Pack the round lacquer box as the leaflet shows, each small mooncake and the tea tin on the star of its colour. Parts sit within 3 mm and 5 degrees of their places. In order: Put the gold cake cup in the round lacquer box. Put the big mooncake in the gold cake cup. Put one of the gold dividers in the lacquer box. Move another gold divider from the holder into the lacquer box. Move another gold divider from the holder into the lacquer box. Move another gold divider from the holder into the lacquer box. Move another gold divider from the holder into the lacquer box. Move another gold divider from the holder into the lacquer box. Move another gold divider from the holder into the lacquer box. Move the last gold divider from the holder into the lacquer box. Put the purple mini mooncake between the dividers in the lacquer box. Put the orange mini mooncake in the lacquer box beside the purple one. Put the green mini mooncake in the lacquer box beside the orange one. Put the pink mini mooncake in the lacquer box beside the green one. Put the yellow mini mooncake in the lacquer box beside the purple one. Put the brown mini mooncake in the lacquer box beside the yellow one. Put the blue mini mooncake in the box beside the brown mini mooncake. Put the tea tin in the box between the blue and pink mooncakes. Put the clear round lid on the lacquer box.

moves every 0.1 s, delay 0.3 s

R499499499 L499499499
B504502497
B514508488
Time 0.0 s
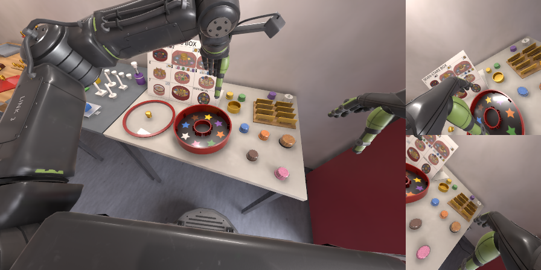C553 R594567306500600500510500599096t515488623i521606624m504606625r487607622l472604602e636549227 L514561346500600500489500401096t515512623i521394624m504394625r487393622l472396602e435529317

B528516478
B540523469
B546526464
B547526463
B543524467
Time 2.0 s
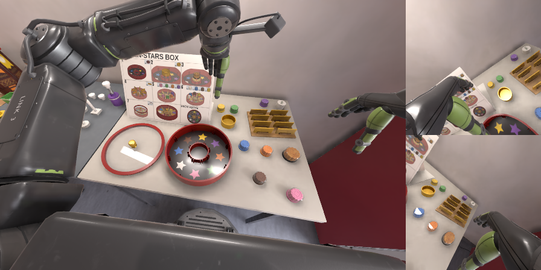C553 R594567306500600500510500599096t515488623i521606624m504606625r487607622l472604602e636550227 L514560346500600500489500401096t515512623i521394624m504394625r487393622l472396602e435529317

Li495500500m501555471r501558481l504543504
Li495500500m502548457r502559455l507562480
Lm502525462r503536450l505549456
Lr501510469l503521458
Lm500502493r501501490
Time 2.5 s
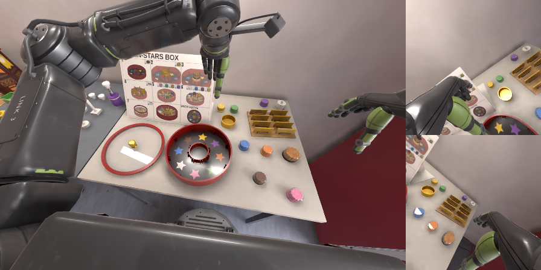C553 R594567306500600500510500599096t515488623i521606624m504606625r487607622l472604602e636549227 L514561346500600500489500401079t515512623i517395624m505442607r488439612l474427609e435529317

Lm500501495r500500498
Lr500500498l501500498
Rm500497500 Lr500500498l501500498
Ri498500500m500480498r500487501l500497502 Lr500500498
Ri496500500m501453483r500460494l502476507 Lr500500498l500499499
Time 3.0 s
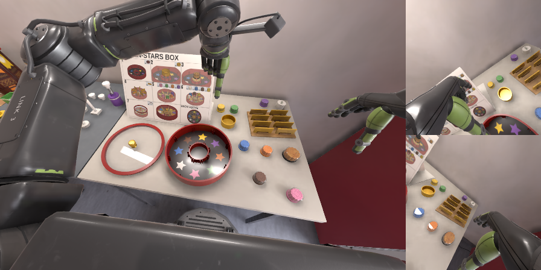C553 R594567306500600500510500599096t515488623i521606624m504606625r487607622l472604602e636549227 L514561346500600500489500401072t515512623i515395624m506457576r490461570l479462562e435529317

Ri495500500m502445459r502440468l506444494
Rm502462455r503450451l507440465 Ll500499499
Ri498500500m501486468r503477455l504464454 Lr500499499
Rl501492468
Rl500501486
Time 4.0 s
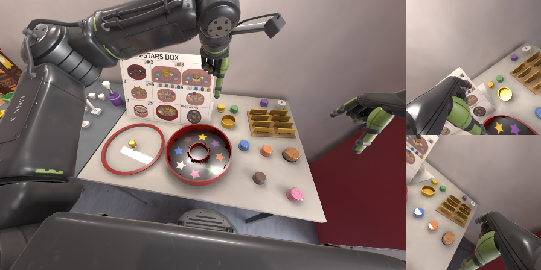C553 R594567306500600500510500599072t515488623i515606624m506544574r490540567l479539560e636549227 L514561346500600500489500401072t515512623i515395624m506457574r490460567l479461560e435529317

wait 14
L505498505500504500500t500497501i500506502
L512498511500508500500t500495501i500507502
L520508518500512500500t500491502i500514503m500500499r500500498l500500499
L525521522500514499500t500497500i500505500m500499500r500500499l499500500
L524534522500515499500t500495501i500503500l500500501
L520542519501515499500t500483502i501513501m500500498r500500498l500500499
L515547514501515499500t500495501i500503501m500501500r500500501l501500500e504528504
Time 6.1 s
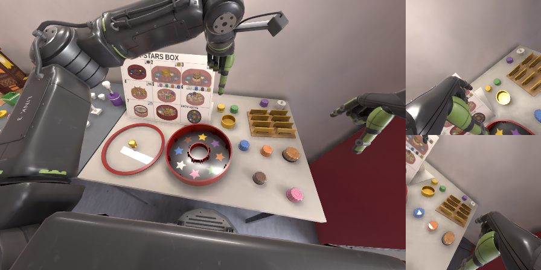C553 R594567306500600500510500599072t515488623i515606624m506544574r490540566l479539559e636549227 L519562351499600499479499402062t515507624i515403626m506457574r490460566l479461559e438531318

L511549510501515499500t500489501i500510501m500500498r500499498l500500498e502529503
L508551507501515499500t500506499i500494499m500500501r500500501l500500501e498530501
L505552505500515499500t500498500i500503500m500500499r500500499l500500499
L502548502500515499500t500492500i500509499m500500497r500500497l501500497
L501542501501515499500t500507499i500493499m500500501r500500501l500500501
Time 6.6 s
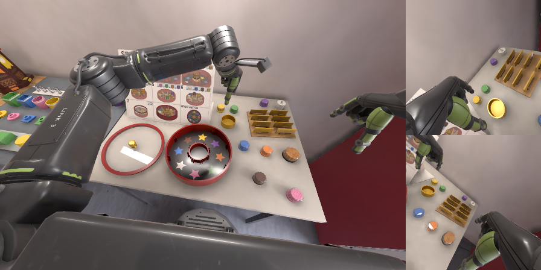C553 R594567306500600500510500599072t515488623i515606624m506544574r490540566l479539559e636550227 L529585360500600500452499412046t515495626i515413627m506457573r490460565l479461559e442546320

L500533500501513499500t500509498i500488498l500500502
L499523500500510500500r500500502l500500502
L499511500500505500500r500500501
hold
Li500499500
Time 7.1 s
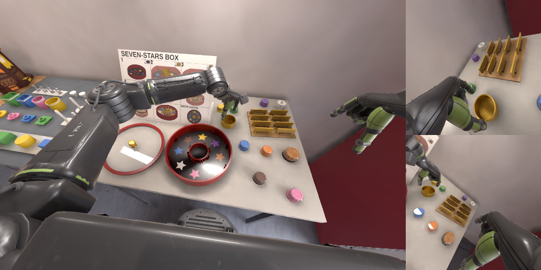C553 R594567306500600500510500599072t515488623i515606624m506544574r490540566l479539559e636549227 L532609362500600500430500429051t515499625i515409626m506457573r490460565l478461559e441560319

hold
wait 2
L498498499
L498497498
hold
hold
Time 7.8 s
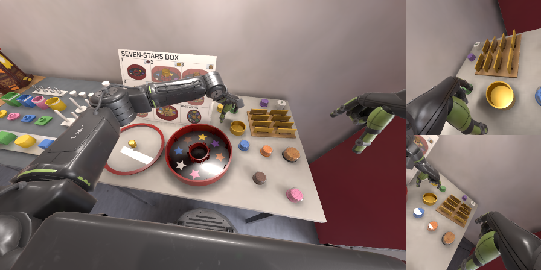C553 R594567306500600500510500599072t515488623i515606624m506544574r490540566l479539559e636549227 L532612362500600500427500432057t515502624i515404625m506457574r490460566l479461559e441562319

hold
L504497494500503500500
L511495488500506500500
L518495482500508499500e510496501
L521498478501509499500
L519502480501509500500
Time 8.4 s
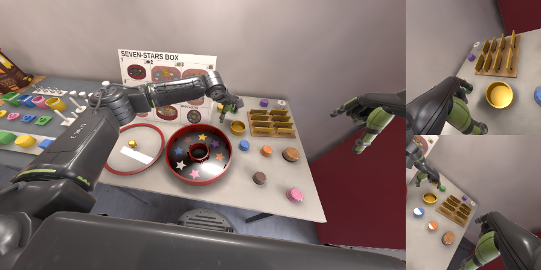C553 R594567306500600500510500599072t515488623i515606624m506544574r490540566l479539559e636549227 L532611361500600500426500433057t515502624i515404625m506457574r490460566l479461559e441562319

L513504486500507500500
L505502493
L500500498500501499500
hold
L499499499
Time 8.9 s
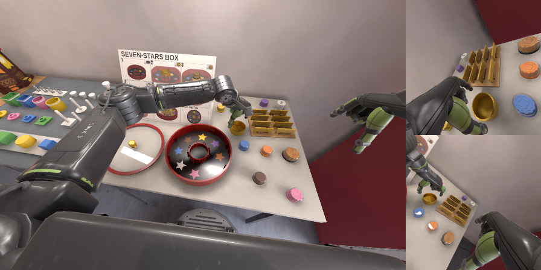C553 R594567306500600500510500599072t515488623i515606624m506544574r490540566l479539559e636550227 L542612352501600500417501445057t515502624i515404625m506457574r490460566l479461559e446562320

L499500499
L500504499
L500509499
L499511499
L499511499t500494500i500506500
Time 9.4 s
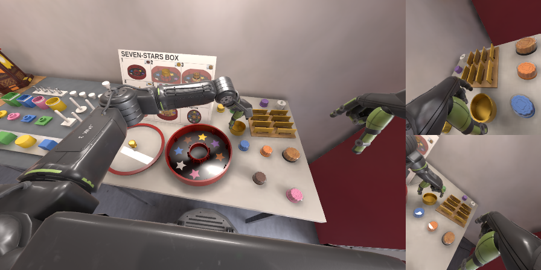C553 R594567306500600500510500599072t515488623i515606624m506544574r490540566l479539559e636550227 L542612352501600500416501446057t515502624i515404625m506457574r490460566l479461559e446562320

L499508499
L499504499t500494500i500506500
Lt500494500i500506500
Lt500494500i500506500
Lt500499500i500502500
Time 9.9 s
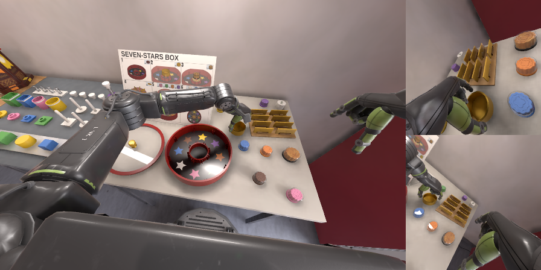C553 R594567306500600500510500599072t515488623i515606624m506544574r490540566l479539559e636550227 L543618351501600500416501446050t515498624i515409625m506457574r490460566l479461559e446566319

Lt500495500i500505500r500500499
Lt500490500i500510500m500500497r500500497l501500497
hold
Lt501489500i501510500m500500497r500500497
L499495500m500500497r500500497l501500498
L499490499t500490500i501510500m500500497r500500497l501500498
L496479497m500500497r500500497l500500498
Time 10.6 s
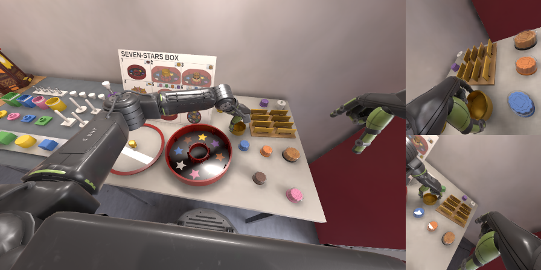C553 R594567306500600500510500599072t515488623i515606624m506544574r490540566l479539559e636550227 L542618351501600500416501446044t515494624i515413625m506457572r490460563l479461557e446566319

L491470494m500500497r500500497l500500498
L481464486e479479502
L471464477t501490500m500500497r500499498l500499498
L462471472500500501500
L458480468
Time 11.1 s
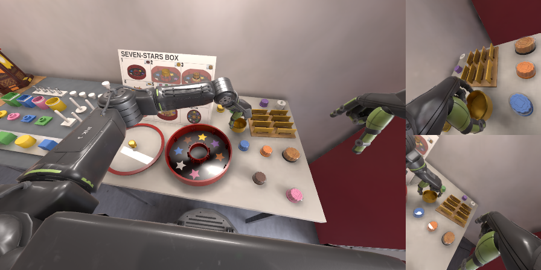C553 R594567306500600500510500599072t515488623i515606624m506544574r490540566l479539559e636550227 L541611351501600500416501445044t515493624i515413625m506456567r491460559l479461554e444562319

L456488466m500499498r499499499l500499499
L455494466
L455500466
L456507467m500499500r500499499l500499499e458502480
L460514470e463503479
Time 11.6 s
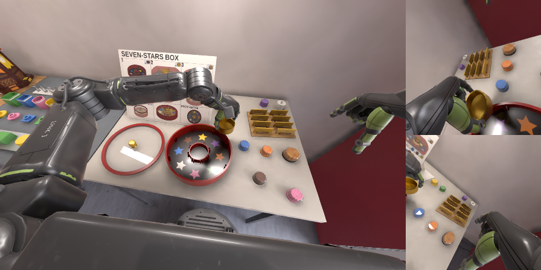C553 R594567306500600500510500599072t515488623i515606624m506544574r490540566l479539559e636550227 L522597336501600501416501445044t515493624i515413625m506456564r490459557l479460552e423555317

L467519475
L479520483
L489518492500500500500
L496511497
hold
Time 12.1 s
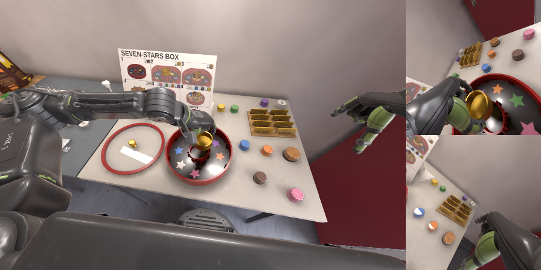C553 R594566306500600500510500600072t515488623i515606624m506544574r490540566l479539559e636548227 L500602320501600500416501445045t515493624i515413625m506455563r490458556l478458551e402556306

hold
hold
hold
L498500500
L498501500499500500500
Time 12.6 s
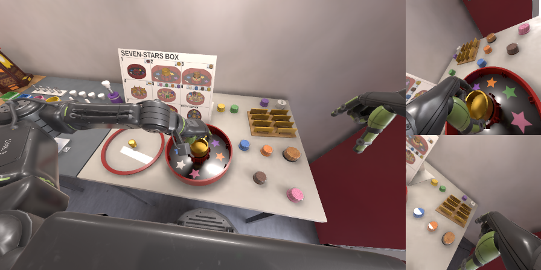C553 R594566306500600500510500599072t515488623i515606624m506544574r490540566l479539559e636548227 L498607318501600500416501445045t515493624i515413625m506455563r490458556l478458551e399559304

L499502500
L499503500
L499504500
L499504500
L499504499
L499505499
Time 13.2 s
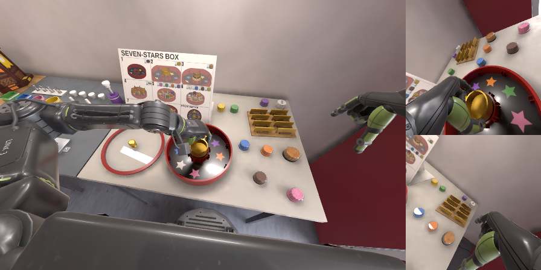C553 R594566306500600500510500599072t515488623i515606624m506544574r490540566l479539559e636548227 L498608318501600499416500445045t515493624i515413625m506455563r490458556l478458551e399560303

L499505499
L499504500
L499504500
L499504499
L499504499
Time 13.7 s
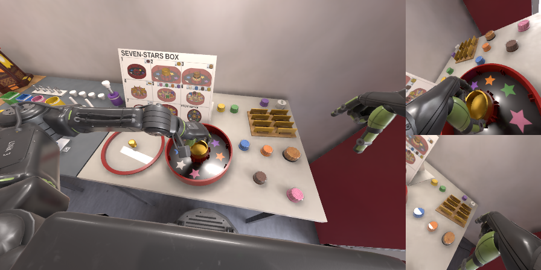C553 R594566306500600500510500599072t515488623i515606624m506544574r490540566l479539559e636548227 L498611318501600499416500445045t515493624i515413625m506455563r490458556l478458551e399561303

L499504499
hold
hold
hold
R498501505500499500500t500511501i500489501 Lt501495500i500505500
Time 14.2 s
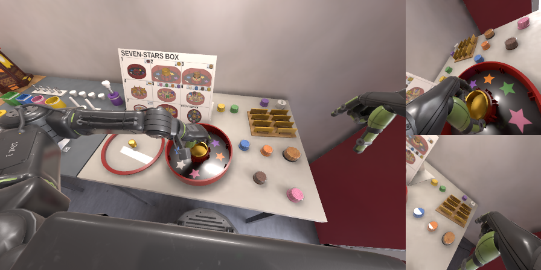C553 R594566306500600500510500599072t515488623i515606624m506544574r490540566l479539559e636548227 L498614318501600499416500445045t515493624i515413625m506455563r490458556l478458551e399563303

R496506512500498500500t500512501 L500499499500499499500t500499500i500500501
R494518516500497500500t500514501i500487501 Lt500502500i500498500
R492531517500496500500t500509501i500491501m500500499r500501499 Lt500504500i500496500
R494541514500495500500t500504500i500496500m501500500 Lt500505500
R495546510501495500500t500509500i500491500m501500499 L499498500t500503500i500497500m500501502r500501502l500501501
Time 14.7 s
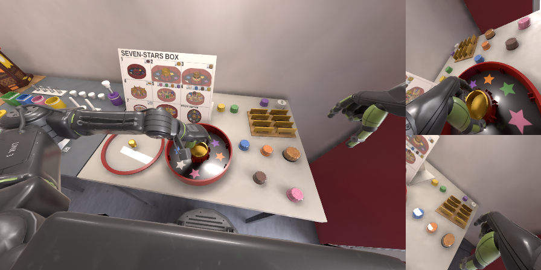C553 R593568310500600500508500600056t515498624i515595625m506544574r490540566l479539559e635541225 L498614318501600499417501445046t515494624i515412625m506455563r490458556l478458551e399563303

R496548506501496501500t500498500i500501500m500500501 L499494500m500501505r500503503
R497547503501496501500t500498500r500500501 L499487499t500493500i500507500m500501511r500501510l501503509
R497542501501496500500 L497478501499500499500t500497500i500503500m500501509r500500508l501502508
R498536500501496500500 L494470504497500498500t500493500i500507500m500500504r500499504l501501505
R498528500500496500500 L487464511495500497500t500495500i500505500m500500502r500500502l500500502
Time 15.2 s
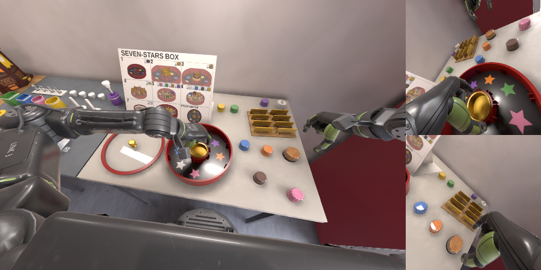C553 R591592316500600500500500600044t515506625i515587626m506544574r490541566l479539559e635537228 L498612318502600499417501445051t515498624i515408625m506456567r490460559l478459552e399563303

R499520500500497500500e500495507 L479461519494501496500i500505500m500500501
R499509499 L471465526494501496500t500496500i500504500
R499501499 L467471530494500496500t500499500
L464479532494500496500t500494500i500506500m500500498r500500498l500499498
L462483534494501496500t500499500i500502500m500500499r500500499l500499500
